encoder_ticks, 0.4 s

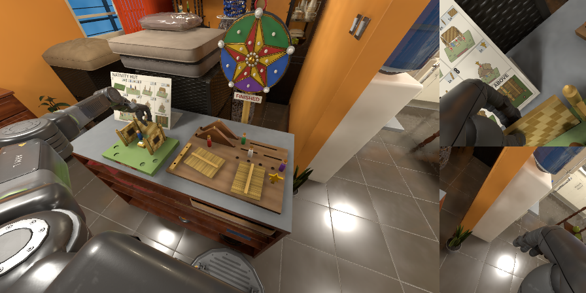R joints 7 117 23 108 -76 77 -143, 382 -396 462, 0 0 -100, 98 -17 0, 96, tips 15 -12 123, 21 106 124, 4 106 125, -13 107 122, -28 104 102. L joints 75 67 -82 49 107 -48 -29, 533 614 123, 0 -1 -100, -100 4 0, 3, tips 15 -36 125, 23 -55 125, 8 -54 126, -10 -43 56, -22 -42 51. Torso joints 338. Base. Head 20 46. Camera 73 29 610, 64 24 -73, 34 -94 0
2129,3380,2315,3274,1186,2925,418,96,15,-12,123,21,106,124,4,106,125,-13,107,122,-28,104,102,2907,2816,1116,2604,3266,1501,1716,3,15,-36,125,23,-55,125,8,-54,126,-10,-43,56,-22,-42,51,338,0,0,2048,2276,2572

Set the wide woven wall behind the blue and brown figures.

2129,3380,2315,3274,1186,2925,418,96,15,-12,123,21,106,124,4,106,125,-13,107,122,-28,104,102,2896,2820,1110,2627,3249,1526,1735,0,15,-53,119,22,-48,123,6,-43,120,-11,-43,55,-22,-42,51,338,0,0,2048,2275,2572
